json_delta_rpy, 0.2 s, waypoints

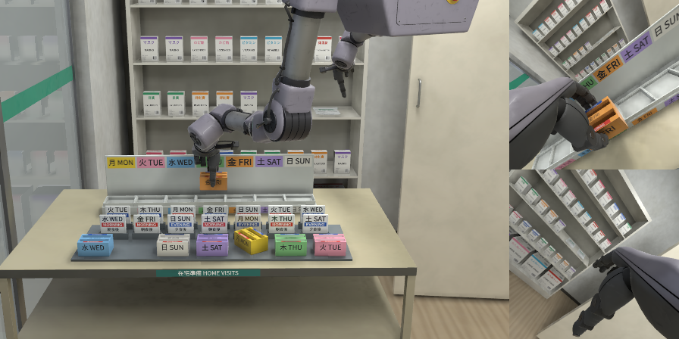R 768 -443 308, 25 -39 -89, 82 -40 41, 96, tips 15 -12 123, 26 105 124, 5 106 125, -16 106 122, -40 102 103. L 511 227 132, 17 -10 -98, -87 46 -19, 50, tips 15 -12 124, 23 -78 126, 5 -78 125, -12 -42 56, -28 -39 51. Base. Camera -1061 1017 700, 82 -49 -30, -51 -86 0

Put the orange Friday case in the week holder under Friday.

{"right": {"position": {"x": -0.2, "y": 0.7, "z": -0.5}, "rotation": {"roll": 0.1, "pitch": 0.0, "yaw": 0.0}}, "left": {"position": {"x": -0.2, "y": 0.8, "z": 0.1}, "rotation": {"roll": 0.1, "pitch": 0.0, "yaw": 0.0}, "grip": 0.37, "thumb": {"thumb_x": 0.9, "thumb_y": -13.0, "thumb_z": -1.1}, "index": {"index_x": 0.1, "index_y": 6.1, "index_z": -0.5}, "middle": {"middle_x": 0.0, "middle_y": 6.2, "middle_z": -1.2}, "ring": {"ring_x": 0.1, "ring_y": 0.0, "ring_z": -0.1}, "little": {"little_x": 0.2, "little_y": -0.1, "little_z": -0.1}}, "base": {"forward": 0.1, "left": -47.4, "turn_left": 0.0}}
